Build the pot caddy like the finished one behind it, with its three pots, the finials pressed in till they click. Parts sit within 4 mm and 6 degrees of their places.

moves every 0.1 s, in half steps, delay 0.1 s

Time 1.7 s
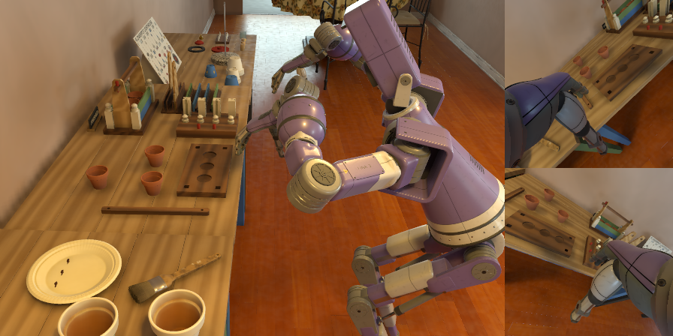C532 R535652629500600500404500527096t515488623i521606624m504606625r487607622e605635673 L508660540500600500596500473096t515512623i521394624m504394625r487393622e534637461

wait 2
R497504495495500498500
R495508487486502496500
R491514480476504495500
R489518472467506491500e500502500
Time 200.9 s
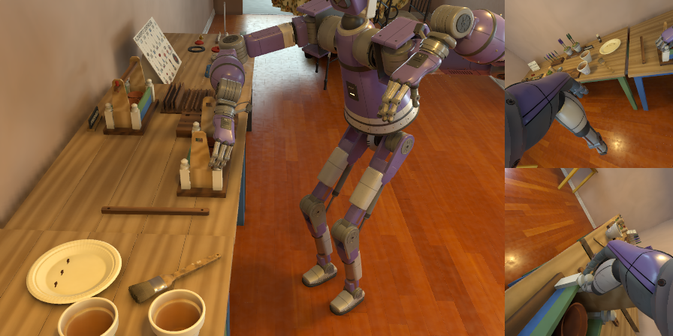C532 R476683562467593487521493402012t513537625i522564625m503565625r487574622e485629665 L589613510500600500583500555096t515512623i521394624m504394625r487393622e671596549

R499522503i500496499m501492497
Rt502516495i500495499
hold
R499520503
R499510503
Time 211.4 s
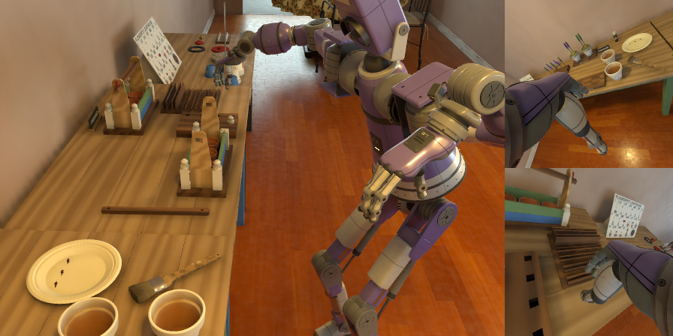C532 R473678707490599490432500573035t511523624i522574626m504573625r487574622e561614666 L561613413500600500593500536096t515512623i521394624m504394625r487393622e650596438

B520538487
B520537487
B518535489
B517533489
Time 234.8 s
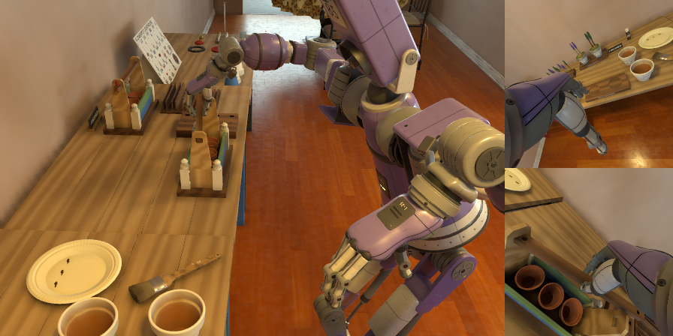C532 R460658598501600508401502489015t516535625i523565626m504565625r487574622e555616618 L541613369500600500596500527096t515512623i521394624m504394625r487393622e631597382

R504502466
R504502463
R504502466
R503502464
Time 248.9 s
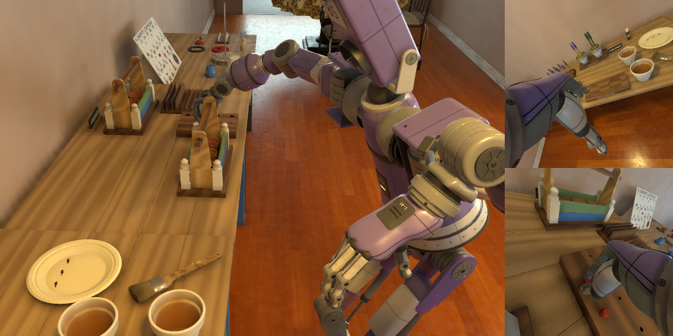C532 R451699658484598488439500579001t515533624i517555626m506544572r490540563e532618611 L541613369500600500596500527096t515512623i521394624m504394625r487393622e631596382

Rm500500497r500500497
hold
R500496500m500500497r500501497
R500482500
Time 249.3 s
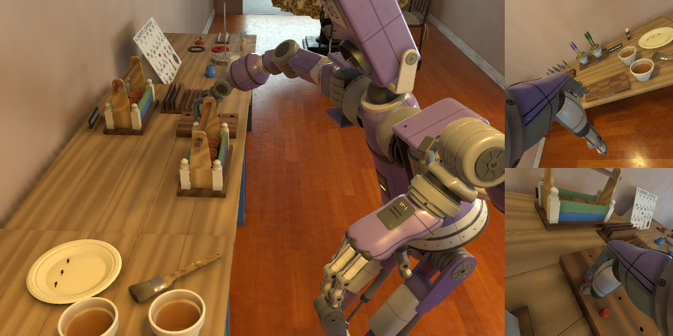C532 R451699658484598488439500579001t515534624i516556626m506544568r490540559e532618611 L541613369500600500596500527096t515512623i521394624m504394625r487393622e631596382

R500464500
R502456499m500500497r500501498
R500462500
R500478500
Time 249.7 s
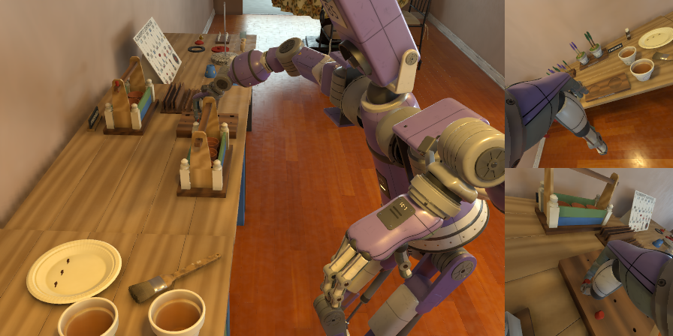C532 R451693658484598488439500579001t515533624i516555626m506544566r490542557e535616613 L541613369500600500596500527096t515512623i521394624m504394625r487393622e631596382

Ri502487495m500501498r500501499
hold
hold
R499484498498492501500
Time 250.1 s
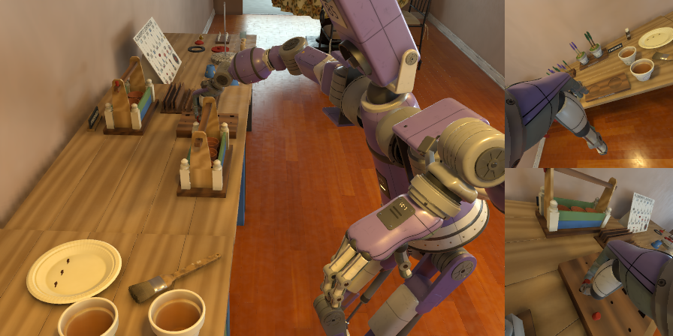C532 R451690658484598488439500579002t515533624i516555626m506545563r490543555e537616613 L541613369500600500596500527096t515512623i521394624m504394625r487393622e631596382

R499466494497484502500
R499444489497476502500
R498430488497470502500
R501420490495466503500
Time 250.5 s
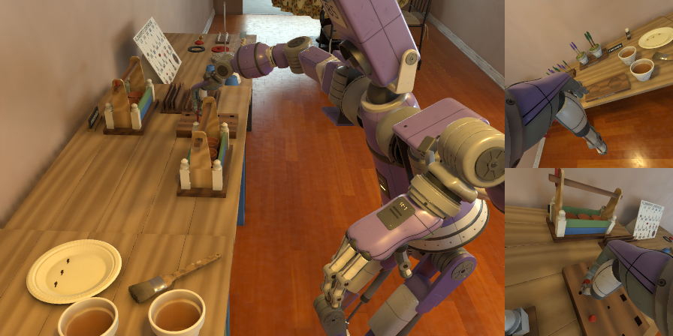C532 R451682656484597484430501571002t515533624i516555626m506545562r490543555e540615614 L541613369500600500596500527096t515512623i521394624m504394625r487393622e631596382

R507414492495462503500
R513412486495460503500
R518416476494460501500
R525424463494460501500
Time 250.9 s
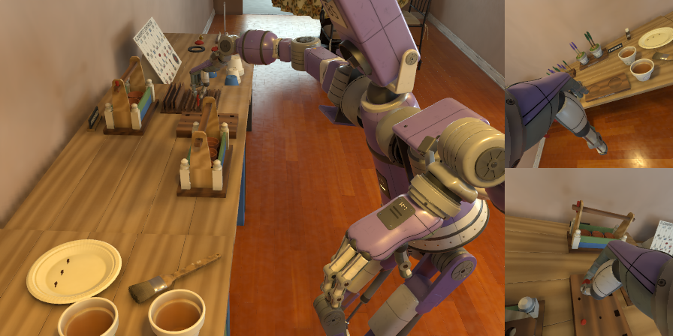C532 R453665653488596477413501550002t515533624i516555626m506545562r490543555e544615616 L541613369500600500596500527096t515512623i521394624m504394625r487393622e631596382

R529436449496460500500
R531448437495462498500
R531460429495462498500
R529472430493464499500
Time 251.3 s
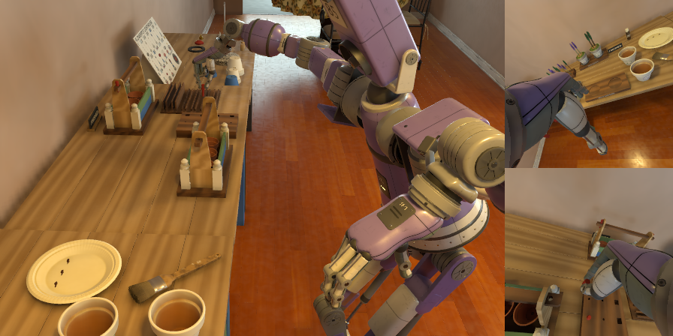C532 R459652642495596471403502525002t515533624i516555626m506545562r490543555e549615617 L541613369500600500596500527096t515512623i521394624m504394625r487393622e631596382

R526484437495468498500
R520498454496478498500
R511508471496486498500
R505508488
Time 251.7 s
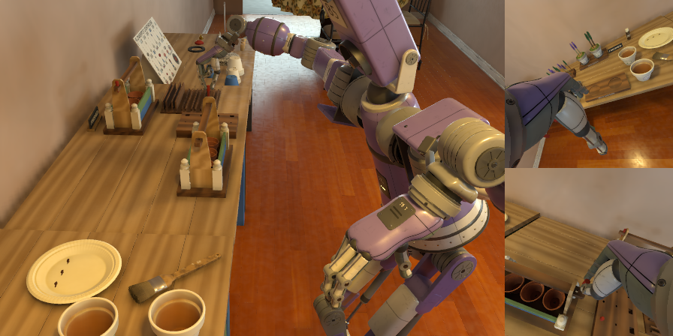C532 R464649631501595468400503505002t515533624i516555626m506545562r490543555e554616618 L541613369500600500596500527096t515512623i521394624m504394625r487393622e631596382

hold
hold
R499506498501500502500
R500510496503500501500
R501514497t502513496i502488495
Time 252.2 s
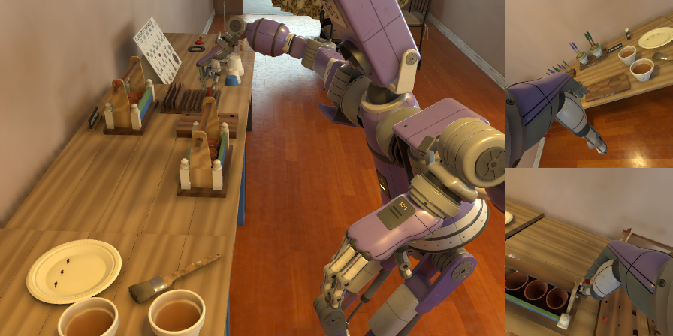C532 R464650630502595467400503503002t515533624i516555626m506545562r490543555e554616618 L541613369500600500596500527096t515512623i521394624m504394625r487393622e631596382

R499512498
R499508498
hold
R500502500
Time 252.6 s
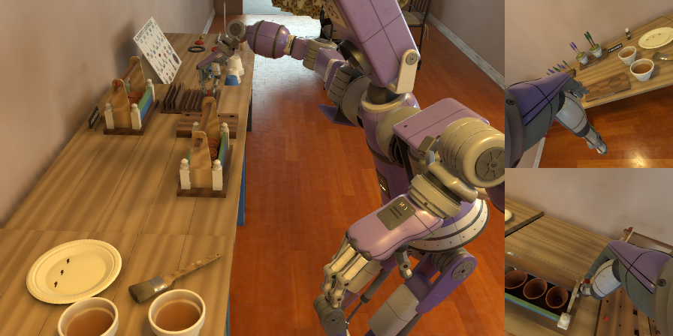C532 R464652629502595468400503503002t515533624i516555626m506545562r490543555e555616618 L541613369500600500596500527096t515512623i521394624m504394625r487393622e631596382

hold
hold
R499504498503500501500
R500508496507500501500
R502512495512500500500e509510500
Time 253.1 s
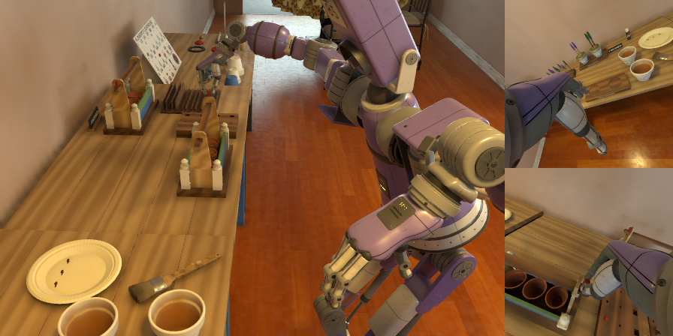C532 R464653629502595470400503504002t516533624i516555626m506545562r490543555e555616618 L541613369500600500596500527096t515512623i521394624m504394625r487393622e631596382

R502514495513500499500
R500518496512502500500
R501522497
R499516498503500501500
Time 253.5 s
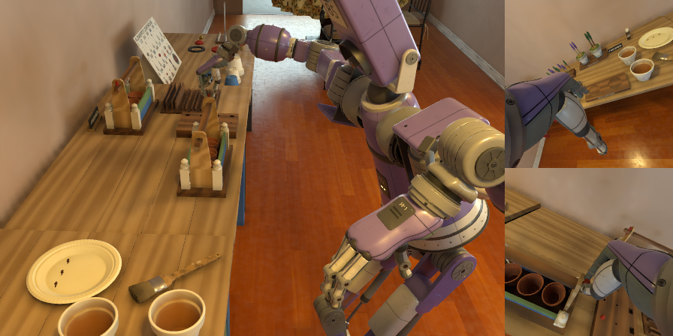C532 R465657628502597477400503504002t516533624i516555626m506545562r490543555e558618618 L541613369500600500596500527096t515512623i521394624m504394625r487393622e631596382

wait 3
Rt501506498i501494498
Rt500499500i500499500
Ri500501500
Rt500499500i500502500
Rt500498500i500502500
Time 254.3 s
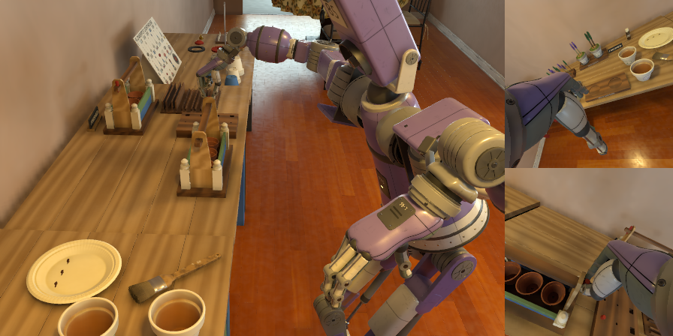C532 R464658628501598478400502504004t515531624i516556626m506545562r490543555e558618618 L541613369500600500596500527096t515512623i521394624m504394625r487393622e631596382

Rt500497500i499503500
Rt500495500i499508499m500499504r500498504
Rr500499505
Rt500499500m500499508r500499505
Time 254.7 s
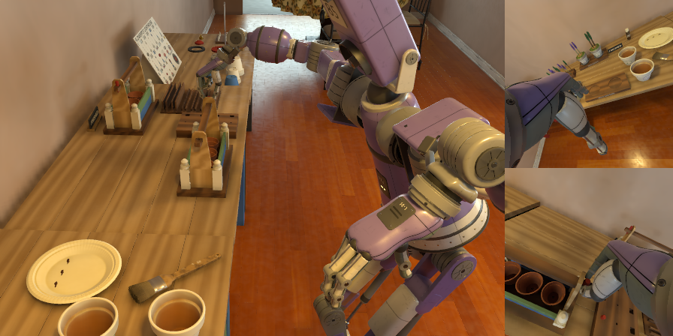C532 R464658628501598478400502504010t515528624i515561625m507544564r490542557e558618618 L541613369500600500596500527096t515512623i521394624m504394625r487393622e631596382

Rt500501500i500502500m500500505r500499506
Rr500499505
Rm500500502r500499505
Rm500500502
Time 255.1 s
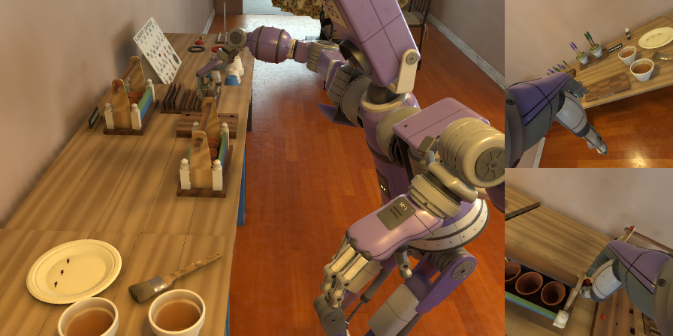C532 R464658628501598478400502504012t515528624i515566625m507544570r490541564e558618618 L541613369500600500596500527096t515512623i521394624m504394625r487393622e631596382

hold
Rm500500502
R500490500t500498500i500502500m500500502
R500474500
R501464502m499500502
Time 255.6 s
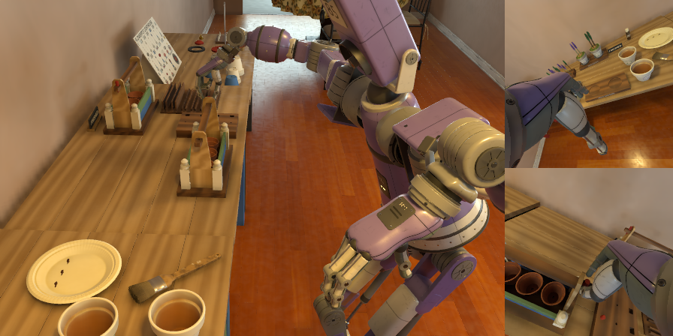C532 R464657628501598478400502504013t515527624i515566625m507543573r490540566e558618618 L541613369500600500596500527096t515512623i521394624m504394625r487393622e631596382

R502466508502500499500
R506484522506502499500
R509512541512504500500
R512540558518508499500
